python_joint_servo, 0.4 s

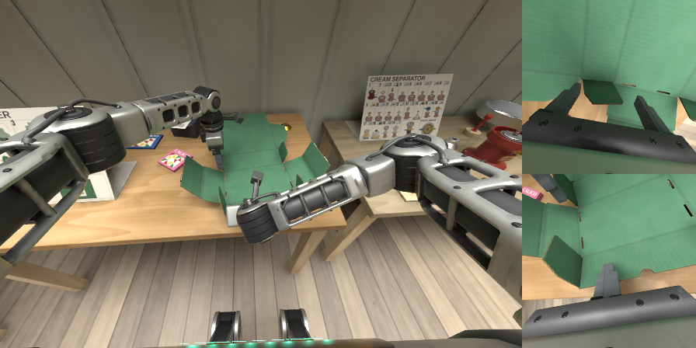R joints 72 13 -110 114 25 -81 108, 385 33 56, 60 16 -79, 15 -99 -8, 0. L joints 81 11 -96 42 90 -78 -51, 594 132 77, 0 0 -100, -99 -14 0, 96. Torso joints 419. Base. Head -2 48. Camera 118 -2 509, 66 -2 -75, -3 -100 0
right.servo_j([1.255, 0.226, -1.913, 1.994, 0.435, -1.420, 1.887])
right.gripper.move(0.000)
left.servo_j([1.415, 0.197, -1.674, 0.731, 1.570, -1.367, -0.889])
left.gripper.move(0.096)
torso.move(0.419)
base.move(0.000, 0.000, 0.000)
head.move(-0.029, 0.846)

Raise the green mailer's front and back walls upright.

right.servo_j([1.204, 0.216, -1.953, 1.947, 0.373, -1.388, 1.908])
left.servo_j([1.414, 0.209, -1.676, 0.757, 1.568, -1.364, -0.875])
left.gripper.move(0.089)
head.move(-0.031, 0.845)
